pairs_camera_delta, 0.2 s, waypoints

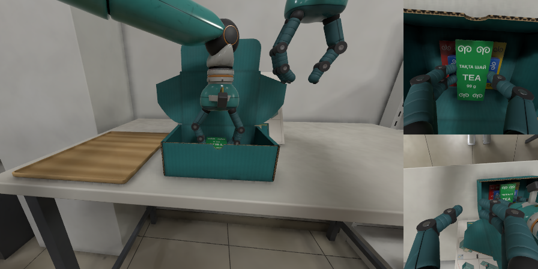R 187 -113 280, -1 95 30, -99 -4 10, 30, tips 0 -24 146, 12 23 146, -12 23 147. L 41 23 387, -1 95 31, -100 -3 8, 53, tips 0 38 145, 12 -32 146, -12 -32 146. Base. Head 5 18. Camera 193, 0 -95 -30

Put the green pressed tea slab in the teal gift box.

R: position x=+0 y=+0 z=+0 thumb thumb_x=+0 thumb_y=+0 thumb_z=+0 index index_x=+0 index_y=+1 index_z=+0 middle middle_x=+0 middle_y=+1 middle_z=+0 | L: position x=+0 y=+2 z=+0 rotation rx=+0.1 ry=+0.0 rz=-0.1 grip=-15 thumb thumb_x=+0 thumb_y=-7 thumb_z=-1 index index_x=+0 index_y=+6 index_z=-1 middle middle_x=+0 middle_y=+6 middle_z=-1
